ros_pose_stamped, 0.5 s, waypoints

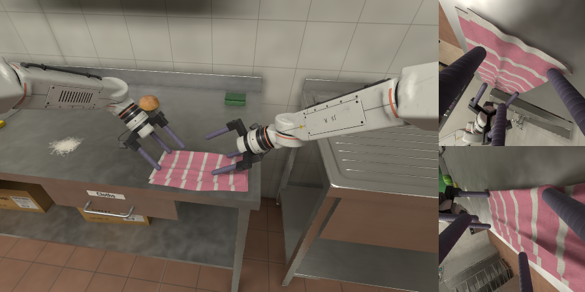R 657 90 929, 13 80 -58, 64 -52 -57, 113. L 646 246 920, -15 -64 -75, 79 38 -48, 99. Camera 137 13 1417, 75 11 -65, 14 -99 0
right_pose: {position: {x: 0.6566, y: 0.0898, z: 0.9293}, orientation: {x: -0.846, y: -0.277, z: -0.207, w: 0.406}}
right_gripper: {position: 0.1133}
left_pose: {position: {x: 0.6461, y: 0.2463, z: 0.9203}, orientation: {x: 0.441, y: 0.826, z: -0.338, w: 0.092}}
left_gripper: {position: 0.0991}

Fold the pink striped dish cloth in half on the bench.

right_pose: {position: {x: 0.6744, y: 0.0914, z: 0.9297}, orientation: {x: -0.855, y: -0.279, z: -0.190, w: 0.394}}
right_gripper: {position: 0.1141}
left_pose: {position: {x: 0.6618, y: 0.2458, z: 0.9205}, orientation: {x: 0.437, y: 0.828, z: -0.339, w: 0.089}}
left_gripper: {position: 0.0998}
